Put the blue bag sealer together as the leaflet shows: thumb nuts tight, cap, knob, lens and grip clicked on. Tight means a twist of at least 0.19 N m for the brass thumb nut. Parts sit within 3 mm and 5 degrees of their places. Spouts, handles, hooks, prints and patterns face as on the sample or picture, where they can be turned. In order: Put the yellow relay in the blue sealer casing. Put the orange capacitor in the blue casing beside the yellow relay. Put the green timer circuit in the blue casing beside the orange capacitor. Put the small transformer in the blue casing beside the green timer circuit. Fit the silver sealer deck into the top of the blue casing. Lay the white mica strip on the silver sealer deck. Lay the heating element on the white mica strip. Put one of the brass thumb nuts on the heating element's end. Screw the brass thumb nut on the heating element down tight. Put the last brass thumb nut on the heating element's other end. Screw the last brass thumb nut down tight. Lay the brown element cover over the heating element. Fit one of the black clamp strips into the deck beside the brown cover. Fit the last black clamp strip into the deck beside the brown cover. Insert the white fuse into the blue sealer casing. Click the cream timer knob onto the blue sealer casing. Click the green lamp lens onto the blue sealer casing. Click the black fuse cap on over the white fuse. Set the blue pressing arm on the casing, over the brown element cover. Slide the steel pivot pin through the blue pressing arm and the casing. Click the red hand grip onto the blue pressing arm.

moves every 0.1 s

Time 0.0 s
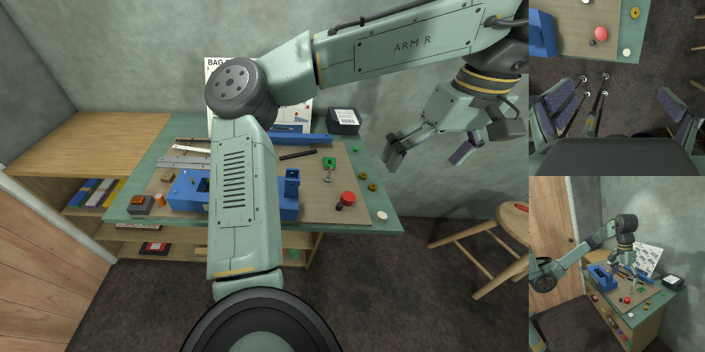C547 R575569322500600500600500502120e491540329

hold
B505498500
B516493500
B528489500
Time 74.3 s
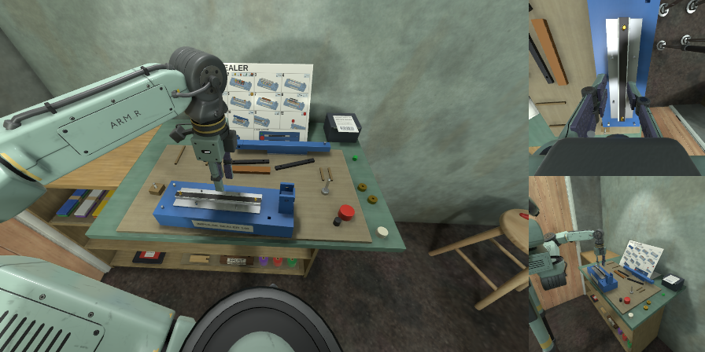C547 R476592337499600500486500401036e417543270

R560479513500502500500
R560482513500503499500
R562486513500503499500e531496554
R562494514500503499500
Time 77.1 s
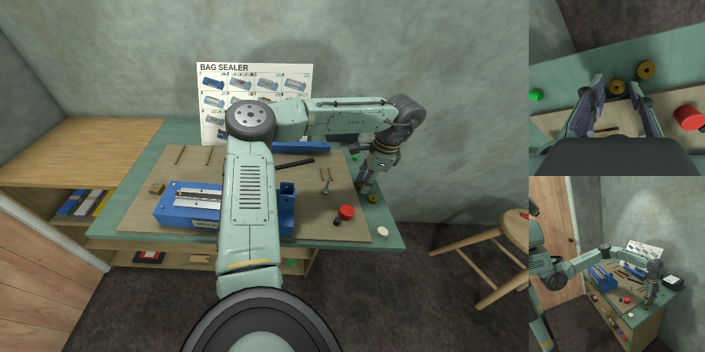C547 R580624358500600500471500404039e492559336

R500505500
R500502500500501500500
hold
hold
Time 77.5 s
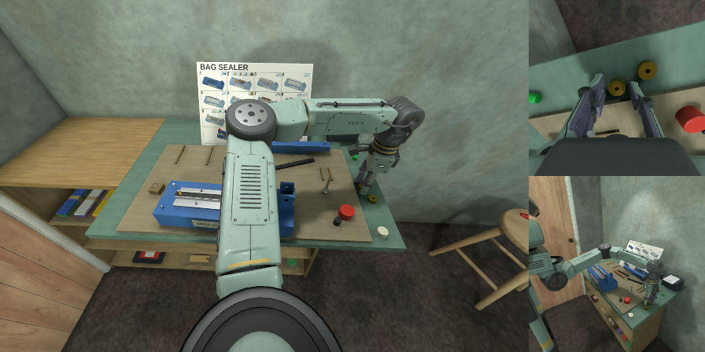C547 R580625358500600500471500404039e493559336

R500500500500500500482
hold
hold
hold
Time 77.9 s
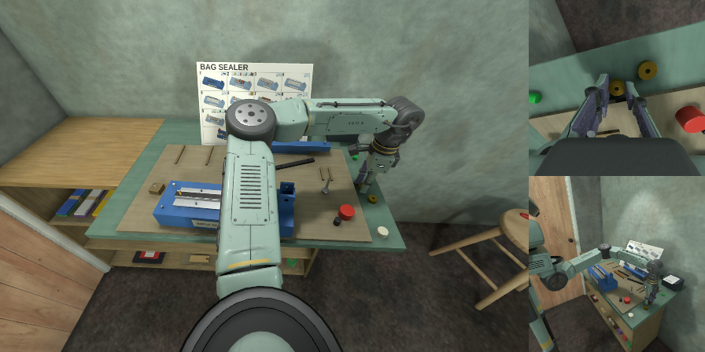C547 R580625358500600500470500404025e493559336

hold
hold
R500500500500500500495
hold
hold
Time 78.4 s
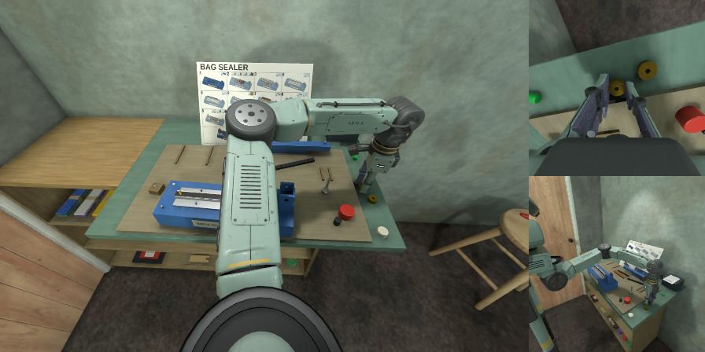C547 R580625358500600500470500404025e493559336

hold
hold
R499491500500498500500
R495481499500495500500
R485475497500487500500
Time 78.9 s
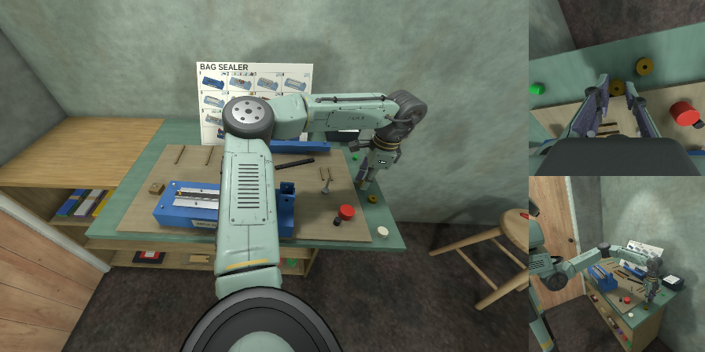C547 R579620357500600500476500403025e492557335

R474473495500478500500e476480492
R465473495500470500500e468476488
R462473493500467500500e465485488
R461475493499466501500e464495489
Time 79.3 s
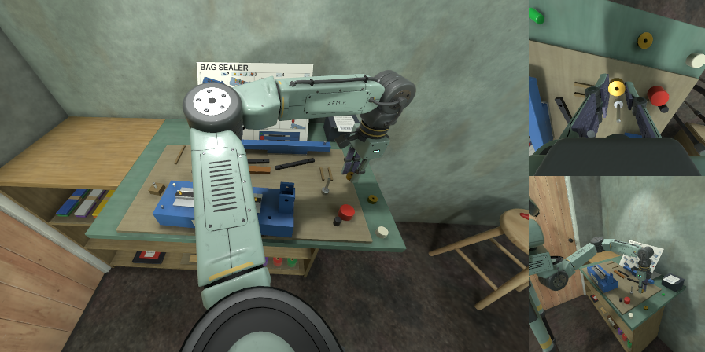C547 R564608355500600501521501402025e478549331

R460477494499465501500e466491486
R460481494499464500500e465494485
R459486493499464500500e464501485
R459492493499464500500
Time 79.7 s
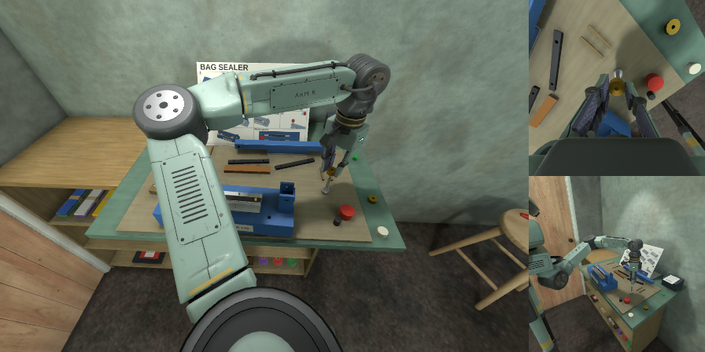C547 R546600352500600500568500427025e462547325

R458496493500463501500
R459497493500464501500e466499479
R460498493499465500500e467507480
R459499494499464500500
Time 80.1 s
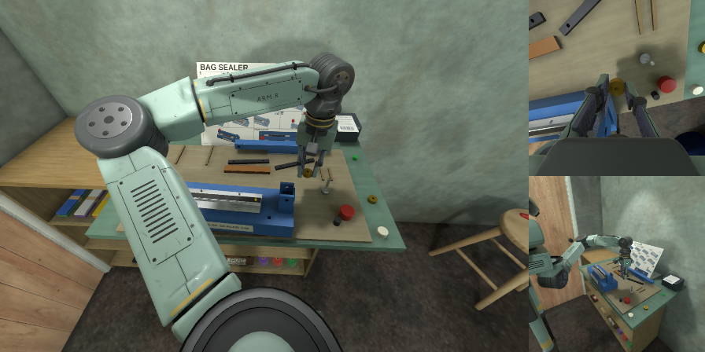C547 R528599350500600500596500473025e447547316

R458499493499463500500
R459497493500464500500
R459497493500464501500
R459498493499464501500e474503471
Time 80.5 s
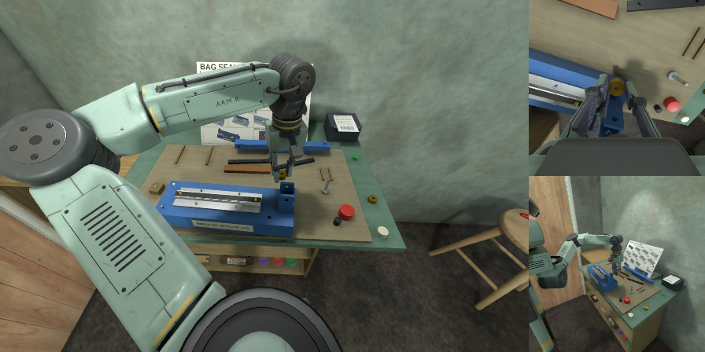C547 R510598347500600500596500528025e433545303

R459498493499464500500e476506471
R459498494500464500500e478500467
R458498493500463501500e481493463
R460498493500464501500e485491464
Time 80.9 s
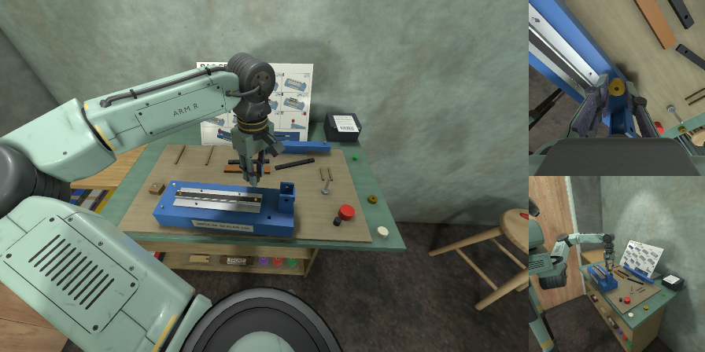C547 R492598344500600500568500574025e423546288

R459498494500464500500e487494465
R458498493500464500500e485507469
R459498493500464500500e487509471
R459498493499463500500e491500469
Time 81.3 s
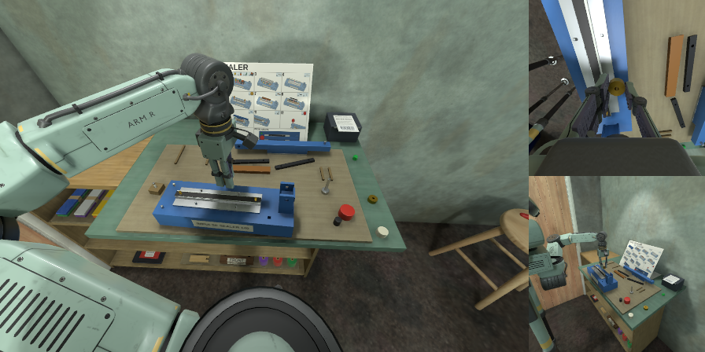C547 R473597341501600500518500598025e417547273

R459497493499464501500
R459497493500465501500
R460498494500465501500
R461498494500466500500e500491473
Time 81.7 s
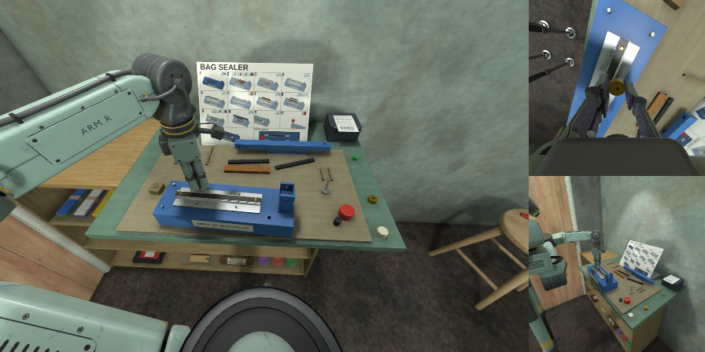C547 R456596339501600500466500594025e415545260

R463499494500468500500
R470503495500474501500
R479508496500481501500
R490509498500490500500
